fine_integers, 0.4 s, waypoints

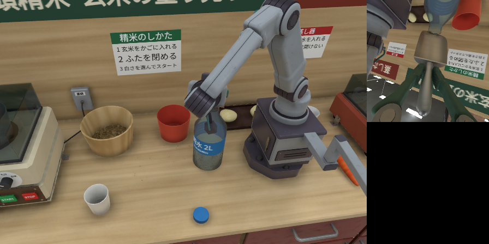R 289 57 391, -34 -84 -43, 93 -37 0, 15. Camera 453 634 800, -11 -73 -67, -99 14 1
28925,5680,39133,18631,12562,-11742,1480

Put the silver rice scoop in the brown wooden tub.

28347,4108,40188,19643,13264,-10701,145
